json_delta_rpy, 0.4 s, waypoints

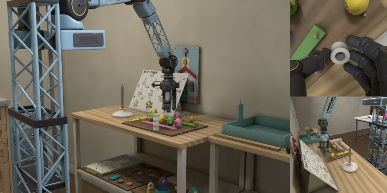R 792 206 80, 1 0 -100, 71 70 1, 30, tips 0 -25 175, 30 21 177, 0 28 179, -30 22 177. Camera -668 -1558 527, 58 80 -16, 81 -59 -1

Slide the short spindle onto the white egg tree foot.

{"arm": {"position": {"x": -36.1, "y": 66.9, "z": 66.0}, "rotation": {"roll": -0.1, "pitch": 0.4, "yaw": -1.4}, "grip": 0.11, "thumb": {"thumb_x": 0.0, "thumb_y": -0.3, "thumb_z": 1.3}, "index": {"index_x": 0.0, "index_y": 1.0, "index_z": 1.0}, "middle": {"middle_x": 0.0, "middle_y": -5.0, "middle_z": -1.0}, "ring": {"ring_x": 0.0, "ring_y": 2.1, "ring_z": 1.0}}}
